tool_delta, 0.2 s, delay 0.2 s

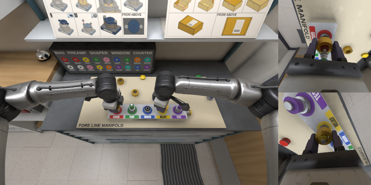R 118 508 232, 12 99 -6, -46 0 -89, 42. L -119 506 228, 0 100 0, 16 0 99, 44. Base. Head 0 59. Camera 604, 0 85 52, 100 0 0

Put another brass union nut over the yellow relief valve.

R497500521500500500515 L500499521500500500490 B500500500 E500500
